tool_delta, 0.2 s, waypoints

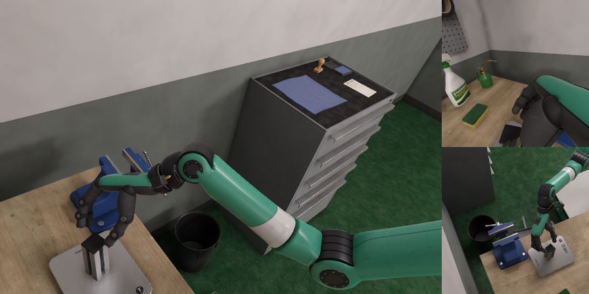R -156 638 421, -33 79 -52, -85 0 53, 55, tips 22 17 153, 29 93 155, 5 93 155. Camera 1691, 12 64 76, 98 -18 0

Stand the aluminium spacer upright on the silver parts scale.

R506501459500500500522t500491500i500512500m501512500
